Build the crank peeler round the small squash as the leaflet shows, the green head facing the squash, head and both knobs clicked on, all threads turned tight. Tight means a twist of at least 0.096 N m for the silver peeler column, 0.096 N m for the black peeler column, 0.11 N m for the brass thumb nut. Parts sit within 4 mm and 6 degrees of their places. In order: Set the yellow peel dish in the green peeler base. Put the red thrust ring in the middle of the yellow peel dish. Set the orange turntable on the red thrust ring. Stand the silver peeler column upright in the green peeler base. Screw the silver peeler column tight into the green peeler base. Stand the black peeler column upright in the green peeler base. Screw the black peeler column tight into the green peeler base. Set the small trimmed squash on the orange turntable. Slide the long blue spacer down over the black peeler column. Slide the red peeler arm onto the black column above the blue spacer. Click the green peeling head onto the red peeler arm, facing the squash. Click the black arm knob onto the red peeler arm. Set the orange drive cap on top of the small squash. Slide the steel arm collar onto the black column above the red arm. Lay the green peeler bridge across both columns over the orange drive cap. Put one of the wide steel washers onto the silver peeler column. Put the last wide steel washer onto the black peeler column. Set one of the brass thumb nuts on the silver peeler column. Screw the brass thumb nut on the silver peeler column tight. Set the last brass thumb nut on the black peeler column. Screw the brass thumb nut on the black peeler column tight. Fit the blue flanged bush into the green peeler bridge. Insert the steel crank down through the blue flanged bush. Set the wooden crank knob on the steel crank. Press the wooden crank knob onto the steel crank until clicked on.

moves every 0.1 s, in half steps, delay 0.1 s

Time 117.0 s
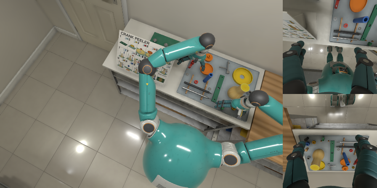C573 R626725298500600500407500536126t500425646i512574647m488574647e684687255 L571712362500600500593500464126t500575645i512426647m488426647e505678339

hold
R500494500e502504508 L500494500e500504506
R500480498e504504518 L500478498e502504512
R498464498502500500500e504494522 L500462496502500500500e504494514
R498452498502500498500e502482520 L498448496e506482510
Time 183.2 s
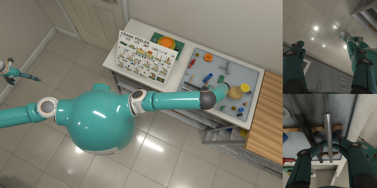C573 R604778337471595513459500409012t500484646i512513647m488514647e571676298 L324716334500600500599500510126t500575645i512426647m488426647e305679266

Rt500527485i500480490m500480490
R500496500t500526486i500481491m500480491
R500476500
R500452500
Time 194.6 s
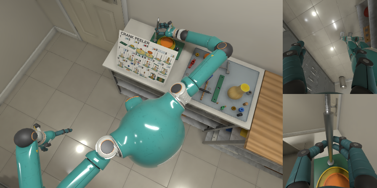C573 R526743454424535555558498581009t500487645i512512646m488513646e607684369 L387716252500600500579500561126t500575645i512426647m488426647e406679183

R500506500
R500508500
R500508500
R500510500
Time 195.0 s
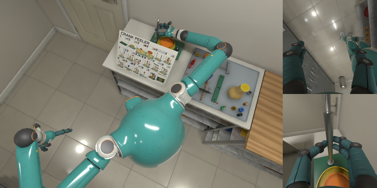C573 R526744454424535555558499581009t500487645i512512646m488513646e607685369 L387716252500600500579500561126t500575645i512426647m488426647e406679183

R500500500500500500500
hold
hold
hold
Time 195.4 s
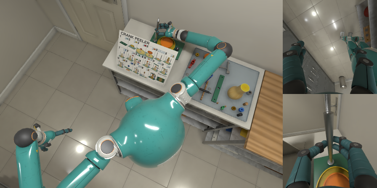C573 R526744454424535555558499581009t500487645i512512646m488513646e607685369 L387716252501600500579500561126t500575645i512426647m488426647e406679183

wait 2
R498498500
R498494500
R500494500
hold
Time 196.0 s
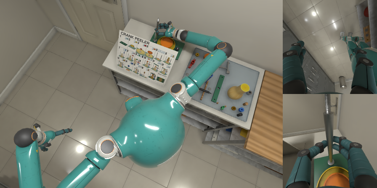C573 R526743454424535555558499581009t500487645i512512646m488513646e607685369 L387716252500600500579500561126t500575645i512426647m488426647e406679183

hold
hold
R500502500
R500504500
R498506500
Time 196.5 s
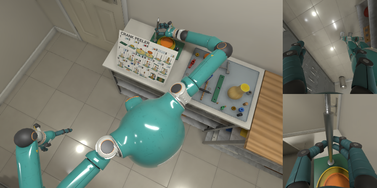C573 R526743454424535555558499581009t500487645i512512646m488513646e607685369 L387716252500600500579500561126t500575645i512426647m488426647e406679183

R498506500
R500506500
R500506500
hold
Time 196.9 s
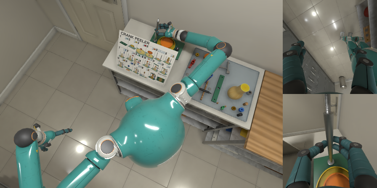C573 R526745454424535555558499581009t500487645i512512646m488513646e606685369 L387716252500600500579500561126t500575645i512426647m488426647e406679183

R500502498
R500502498
R500504500
R502498498
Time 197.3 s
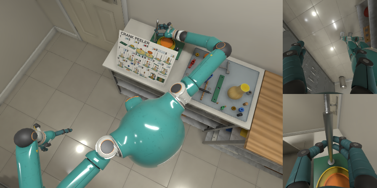C573 R526745454424535555558499581009t500487645i512512646m488513646e606686370 L387716252500600500579500561126t500575645i512426647m488426647e406679183

R502498500
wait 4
Rt500518492i500487495m500485494
Rt500505498i500496499m500495499
R502500500t500499500i500501500m500501500
R502500500t500498500i500502500m500502500
Rt500498500i500503500m500504500
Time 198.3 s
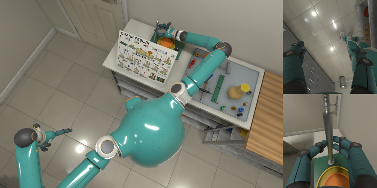C573 R526745454424535555558499581011t500485645i512513646m488513646e606685370 L387716252500600500579500561126t500575645i512426647m488426647e406679183

Rt500497500i500505500m500505500
Rt500494500i500506500m500506500
Ri500506500
hold
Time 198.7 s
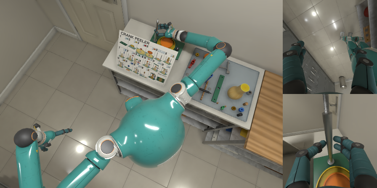C573 R526745454424535555558499581020t500481645i512517646m488518646e606685369 L387716252500600500579500561126t500575645i512426647m488426647e406679183

Rt500499500
Rm500501500
hold
R504498498
R516492488
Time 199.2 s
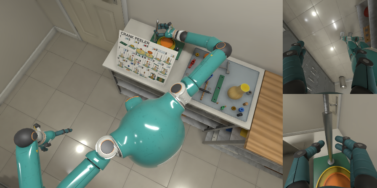C573 R526745454424535555558499581027t500477646i512521646m488521646e606685369 L387716252500600500579500561126t500575645i512426647m488426647e406679183

R530486478
R536484474
R534486474
R526488480
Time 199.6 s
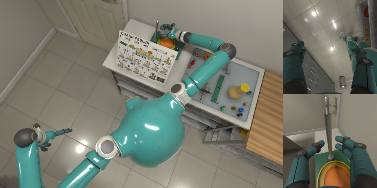C573 R533742450424535555558499581027t500477646i512521646m488521646e609682365 L387716252500600500579500561126t500575645i512426647m488426647e406679183

R516492488
hold
R502500498
hold
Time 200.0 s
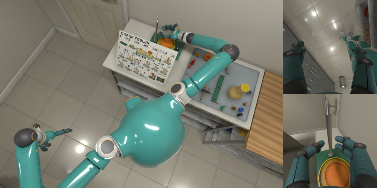C573 R536741447424535555558499581027t500477646i512521646m488521646e611679361 L387716252500600500579500561126t500575645i512426647m488426647e406679183

hold
B501500499
B505503492
B511508479
R496500502 B519513464
B527517451
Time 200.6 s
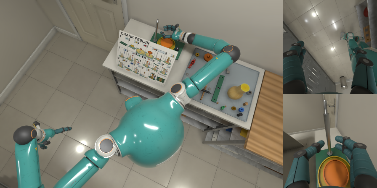C573 R539741447426535557560499580027t500477646i512521646m488521646e611679359 L385715256500600500581500559126t500575645i512426647m488426647e401679187

B533521442
B537523435
B540524429
B541525427
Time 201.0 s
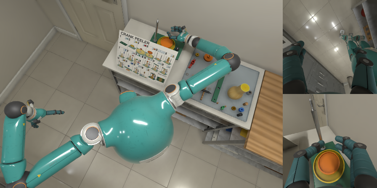C573 R552741446436535569573499568027t500477646i512521646m488521646e609679347 L368716283500600500590500544126t500575645i512426647m488426647e373679213

B541525428
B538523432
B534521439
B528518449
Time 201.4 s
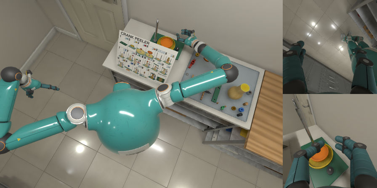C573 R570741440453535581586499551027t500477646i512521646m488521646e604679331 L355716322501600499597500523126t500575645i512426647m488426647e345679252

B522514460
B515509472
B507504487
hold
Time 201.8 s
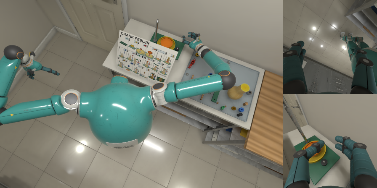C573 R580741436464535586592499539027t500477646i512521646m488521646e600679323 L351716346500600499599500511126t500575645i512426647m488426647e332679277

hold
hold
hold
hold
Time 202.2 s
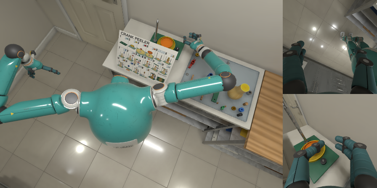C573 R581741435464535586592499539027t500477646i512521646m488521646e600679322 L352716346500600500599500510126t500575645i512426647m488426647e332679278

hold
hold
hold
hold
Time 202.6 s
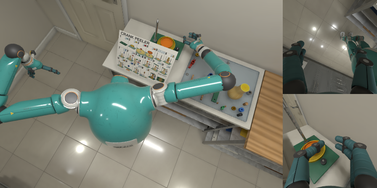C573 R581741435464535586592499539027t500477646i512521646m488521646e600679322 L352716346500600500599500510126t500575645i512426647m488426647e332679278

R486494496494504498500t500501500
R468488490488508496500t500505498i500497499m500497499
R448478486482512494500t500502500i500498500m500498500
R432472482478514492500t500505498i500496499m500496499
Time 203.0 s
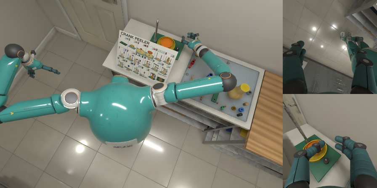C573 R576740434468541585594499535024t500480645i512520646m488520646e599677320 L352716346500600500599500510126t500575645i512426647m488426647e332679278

R424468478474516492500t500509497i500493498m500493498
R420470476470518492500t500499501i500500501m500500501
R416472474468518492500i500502501m500502501
R418470478468518494500
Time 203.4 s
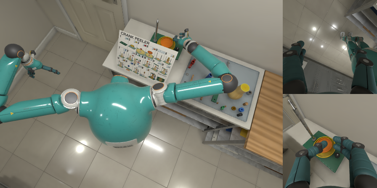C573 R560733429482559579597499523016t500484644i512517646m488517646e598673317 L352716346500600500599500510126t500575645i512426647m488426647e332679278

R422470482468518494500
R428470486468518496500
R432472494468520496500
R440472502468520498500e478552624
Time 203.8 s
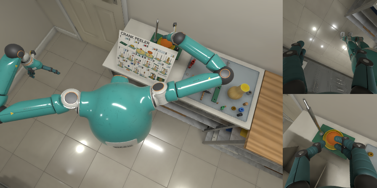C573 R543726425494576565600500509022t500480646i512519646m488519646e598679330 L352716346500600500599500510126t500575645i512426647m488426647e332679278

R446474512468518498500e460546626
R452476520468518500500e446530618
R456470528470520500500e436504602
R462484536468520500500
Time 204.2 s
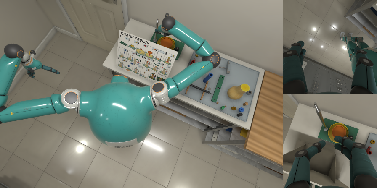C573 R532720428502589545600500495022t500480646i512519646m488519646e590688356 L352715346500600500599500510126t500575645i512426647m488426647e332679278

R468476548470518502500
R474480554470518504500
R480482560470518506500e422478560
R486484566472518506500e420462550
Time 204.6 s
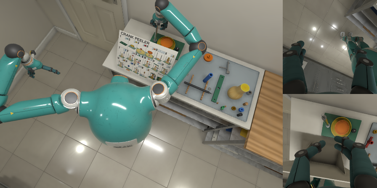C573 R525716438505597522598500481022t500480646i512519646m488519646e574687375 L352716346500600500599500510126t500575645i512426647m488426647e332679278

R492484566478518506500e422464540
R498490560482516506500e422480538
R502488550486512506500e430486530
R502496538490508504500
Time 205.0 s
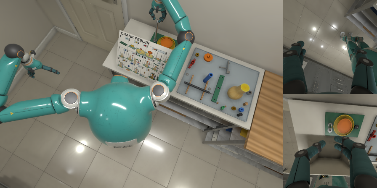C573 R523713450502600504595500469022t500480646i512519646m488519646e557681385 L352716346500600500599500510126t500575645i512426647m488426647e332679278

R502500524494504502500
R502496512
R502500506500502500500
hold
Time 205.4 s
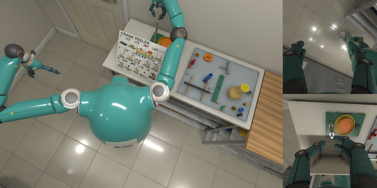C573 R523713455500600500594500467022t500480646i512519646m488519646e547679388 L352716346500600500599500510126t500575645i512426647m488426647e332679278

R500500502
hold
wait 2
R504508500500484500500
R510520502500468500500
